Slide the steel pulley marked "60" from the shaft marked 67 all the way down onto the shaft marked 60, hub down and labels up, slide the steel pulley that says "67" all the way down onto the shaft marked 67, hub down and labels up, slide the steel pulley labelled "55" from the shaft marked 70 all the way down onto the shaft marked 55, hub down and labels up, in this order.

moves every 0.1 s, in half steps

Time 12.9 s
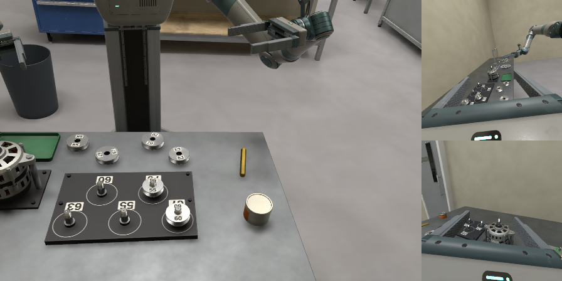C539 R372613444547507412412512454128e277559534 L527593479409507460460507591128e573641571

R500498502 L500498502500500500460
L495506491504498498460
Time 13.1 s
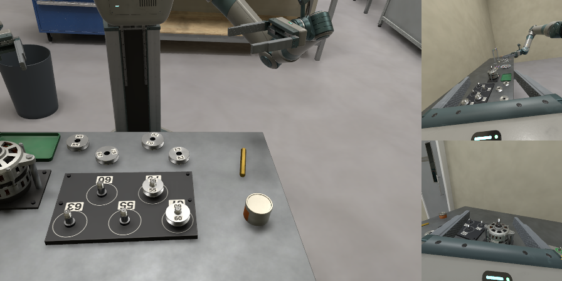C539 R372613444547507412412512454128e277559534 L526593479409507460460507591113e573641571

L488516471507494493460
L477532444515490488488
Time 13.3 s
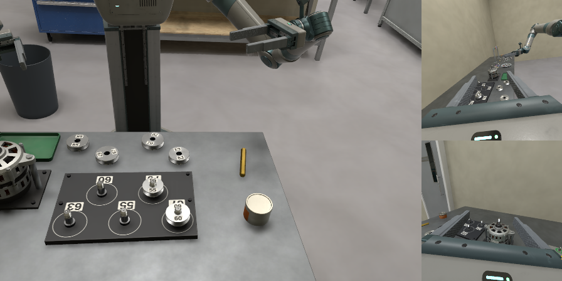C539 R372613444547507412412512454128e277559534 L525594476410510458459506591087e573640570

L468546419522484483500
L461556400528480480500
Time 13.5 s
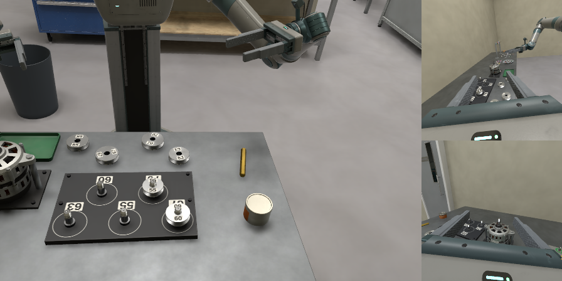C539 R372613444547507412412512454128e277559534 L524597471411515457457503590086e574639568

L458562390529476478500
L455564385529474478500
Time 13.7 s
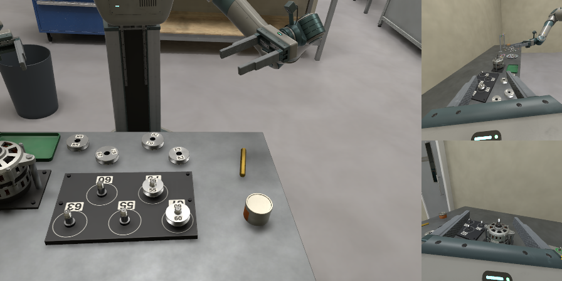C539 R372613444547507412412512454128e277559534 L519604460416526453450497587086e573636563

L457564384529472478500
L457564382529470478500e471474417
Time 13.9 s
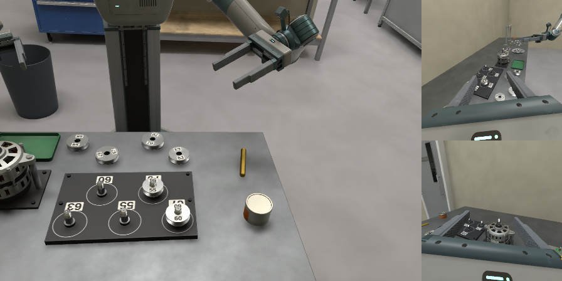C539 R372613444547507412412512454128e277559534 L516609451421535449444493582086e572634557

L457564384529468478500e465474412
L457566384529468478500e458472407
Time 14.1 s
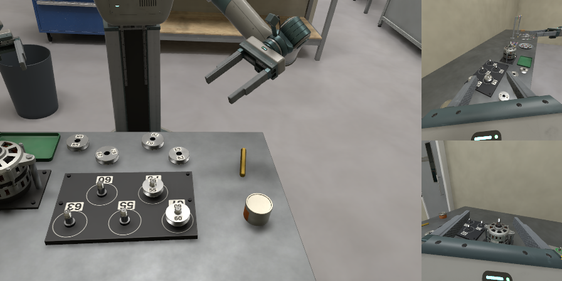C539 R372613444547507412412512454128e277559534 L512614441428543446437490577086e570632550

L457564384527468476500e452470405
L459564384527466476500e443470402
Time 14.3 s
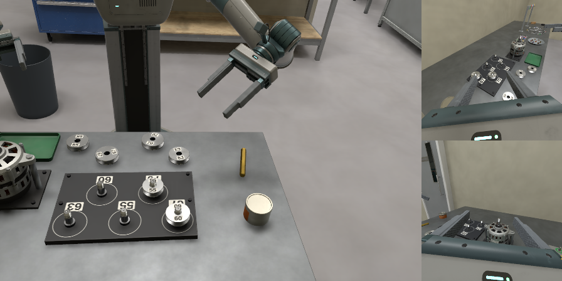C539 R372613444547507412412512454128e277559534 L509620432435552444430488570086e566630543

L459562384525466477500
L459564386526464479500
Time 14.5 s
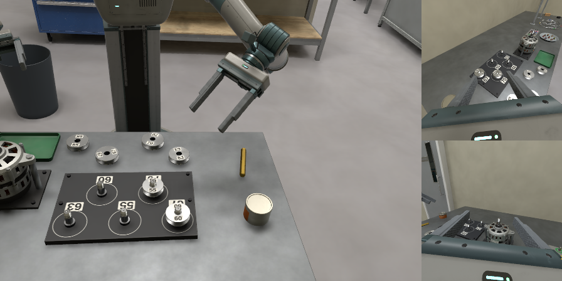C539 R372613444547507412412512454128e277559534 L506624425441558443425487565086e562627535

L459562386524464479500
L462564388522464479500
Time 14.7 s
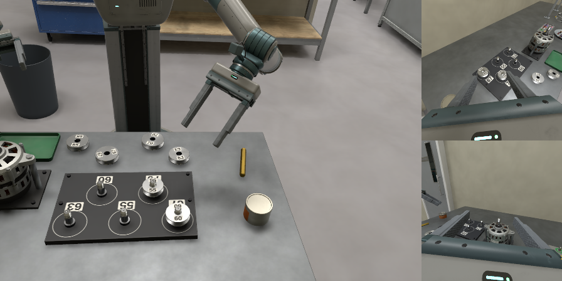C539 R372613444547507412412512454128e277559534 L502630413452567443417487554086e556625527

L462566390521464477500
L464572394519462477500
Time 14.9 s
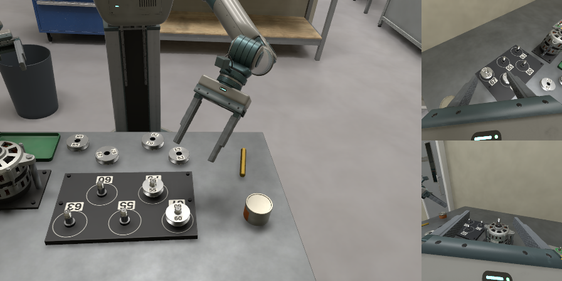C539 R372613444547507412412512454128e277559534 L499636404462573443412489546086e549621520

L465576396519462477500
L468582405517462478500
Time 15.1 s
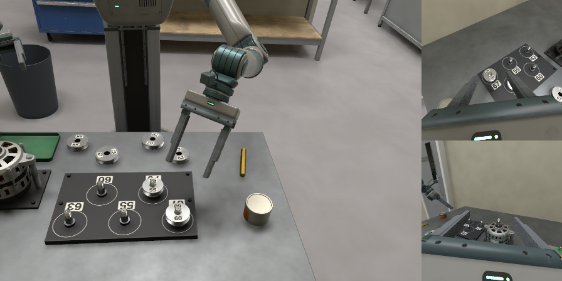C539 R372613444547507412412512454128e277559534 L496642395472578444407492536086e541618513

L473588415515462478500
L480586436512468482500
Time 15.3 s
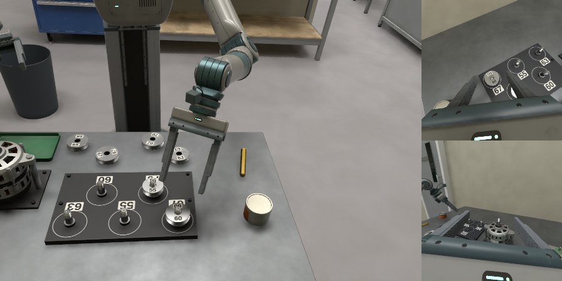C539 R372613444547507412412512454128e277559534 L494650388482582445404496526086e531615507

L489576459508476487500
L496556480505486491500
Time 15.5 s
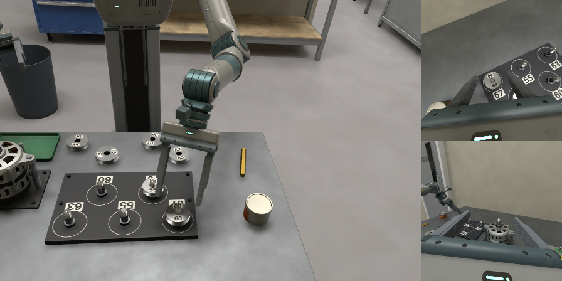C539 R371613444547507412412512454128e277559534 L493656385488584447402499520086e524613503

hold
hold
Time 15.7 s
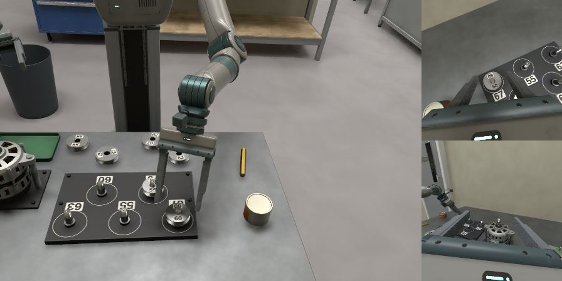C539 R372613444547507412412512454128e277559534 L493658384490584447402500519086e521612502

hold
hold
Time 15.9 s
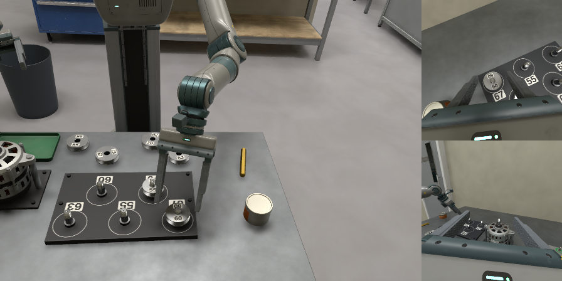C539 R372613444547507412412512454128e277559534 L493659384490584447402500518086e521613502

hold
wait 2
L503496506
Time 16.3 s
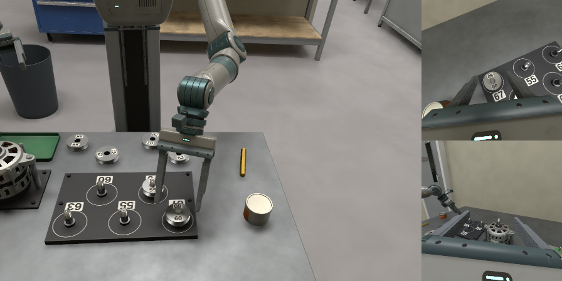C539 R372613444547507412412512454128e277559534 L493659384490584447402500518086e521613502

hold
hold
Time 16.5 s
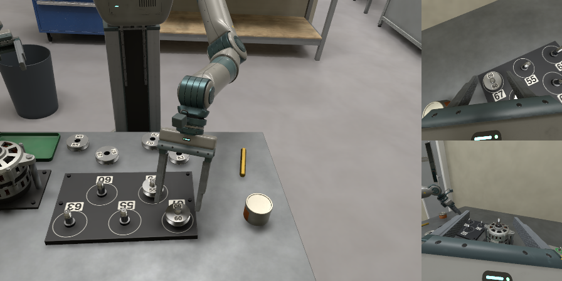C539 R372613444547507412412512454128e277559534 L493659385490584447402500518086e521613502

hold
L501500504
L501520504498498500500
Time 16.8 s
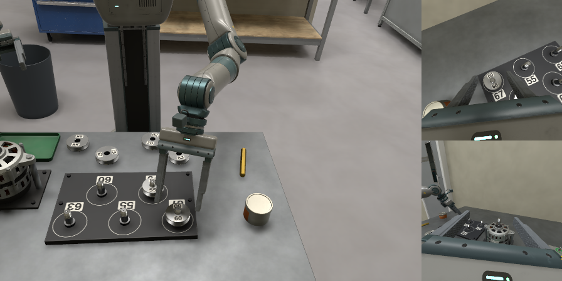C539 R372613444547507412412512454128e277559534 L493659385490584447402500518086e521613502

L501540504
L502550502
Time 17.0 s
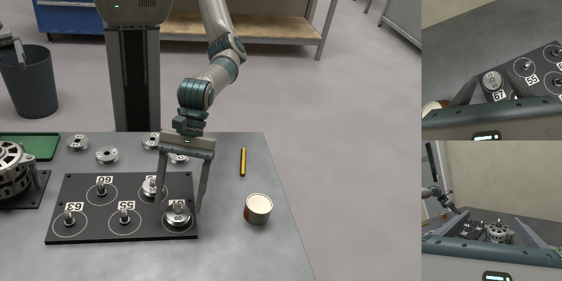C539 R372613444547507412412512454128e277559534 L493661385491584446402500518086e521614503

L502548502
L502540502
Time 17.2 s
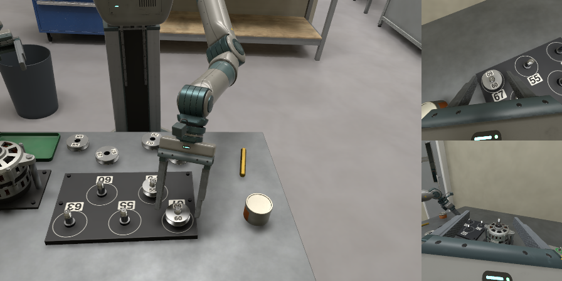C539 R372613444547507412412512454128e277559534 L493666385491584446402500517086e520616503

L501534504
L501524504
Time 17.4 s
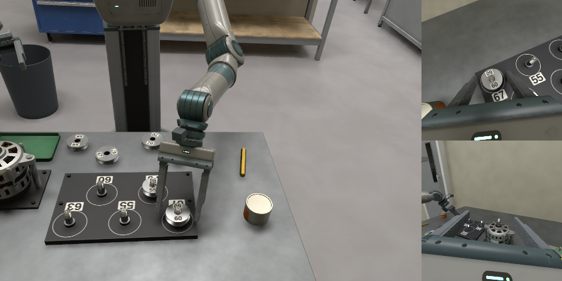C539 R372613444547507412412512454128e277559534 L493669385491584446402500517086e520617504

hold
hold
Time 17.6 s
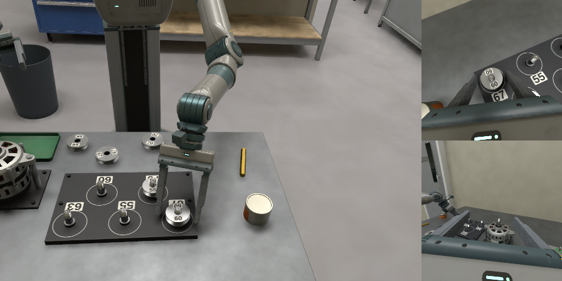C539 R372613444547507412412512454128e277559534 L493670385491584446402500517086e520618504

hold
hold
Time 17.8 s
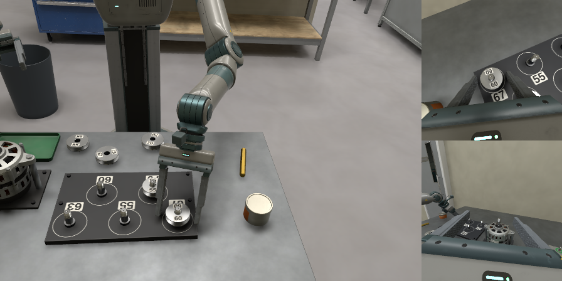C539 R372613444547507412412512454128e277559534 L493671385491584446402500517086e519618504

L501498504500500500460
L501496504500500500460
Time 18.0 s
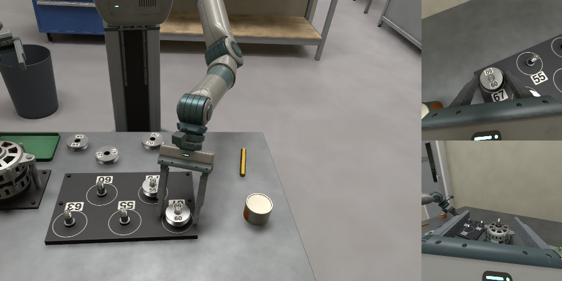C539 R372613444547507412412512454128e277559534 L493671385491584446402500517065e519618504

L500496502500500500460
L500496502500500500490
L500494502500500500490
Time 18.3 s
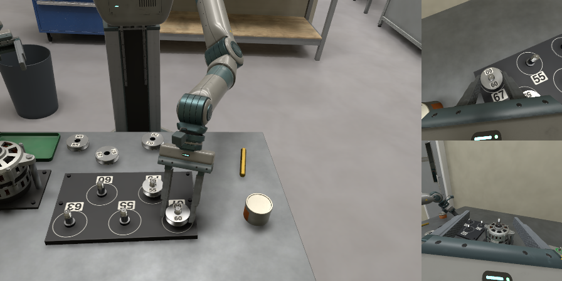C539 R372613444547507412412512454128e277559534 L493671385491584446402500517060e519618504

L500480502500500500490
L500464502e496490497
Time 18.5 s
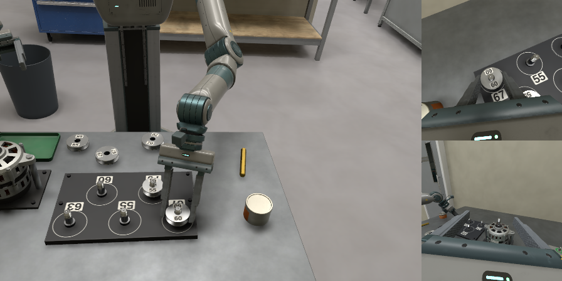C539 R372613444547507412412512454128e277559534 L493670385491584447402500517060e519617504

L500448502
L499440504
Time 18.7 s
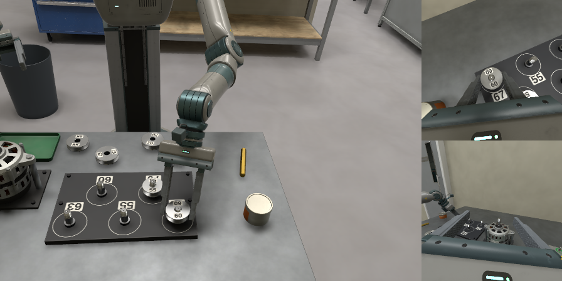C539 R372613444547507412412512454128e277559534 L493667385491584447402500517060e520617504

L487434508498504500500
L468430514500506500500
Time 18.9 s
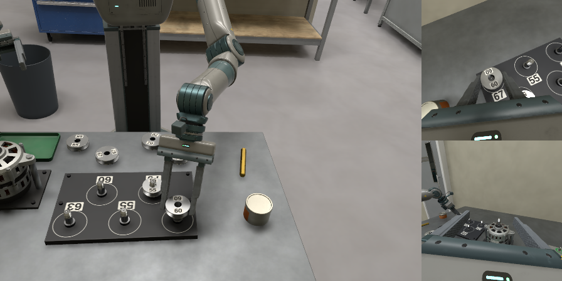C539 R372613444547507412412512454128e277559534 L493664385491584446402501517060e520615503

L429442527500512502500
L400458539500514502500
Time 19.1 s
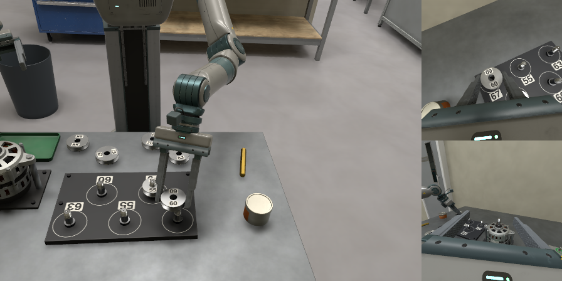C539 R372613444547507412412512454128e277559534 L488657386489584447402500520060e520614503

L377478548500518502500
L367488551500518500500
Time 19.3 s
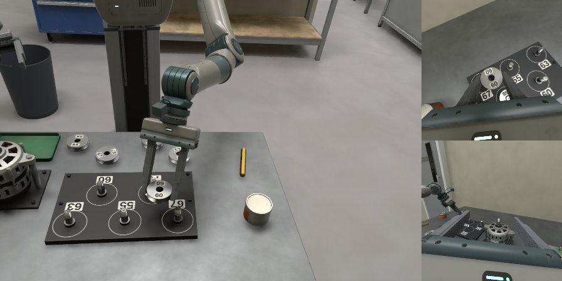C539 R371613444547507412412512454128e277559534 L479655389487584447403500524060e519616503

L361492552500520500500
L360496554500520500500e443522499
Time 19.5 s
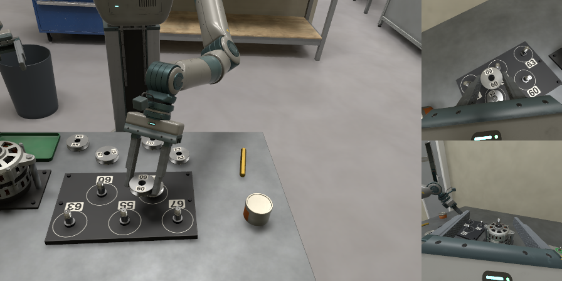C539 R372613444547507412412512454128e277559534 L468655393484584448404500529060e516617503

L363500552500520502500
L371508551500518502500
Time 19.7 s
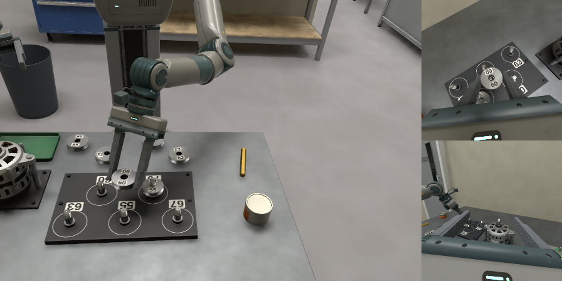C539 R372613444547507412412512454128e277559534 L456655397481584449406500535060e511619503

L398518539500514502500
L427526529500512500500
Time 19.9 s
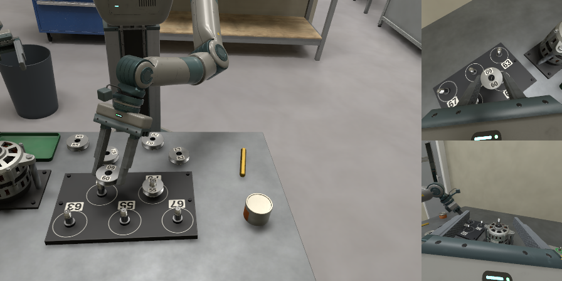C539 R372613444547507412412512454128e277559534 L447656400479584450408500539060e507621503

L460522519
L483512510
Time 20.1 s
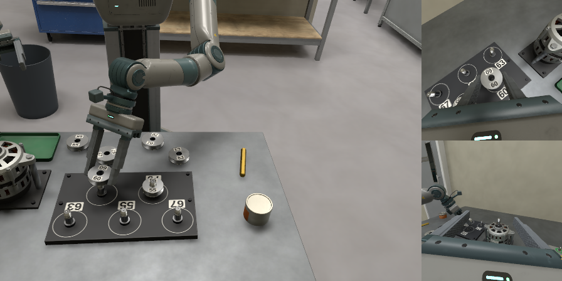C539 R372613444547507412412512454128e277559534 L442659402478584451409500541060e505622503

hold
hold
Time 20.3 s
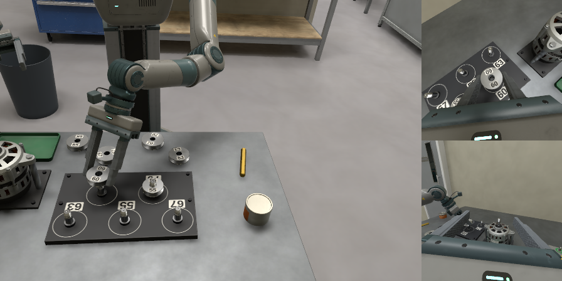C539 R372613444547507412412512454128e277559534 L442659402477584451409500542060e505622504

hold
hold
L500498502498500502500
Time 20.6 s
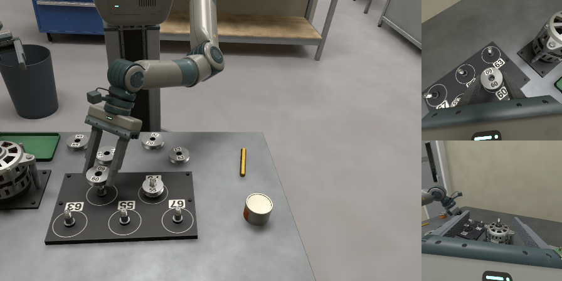C539 R372613444547507412412512454128e277559534 L442660402477584451409500542060e505622504

L500502502
L502506504
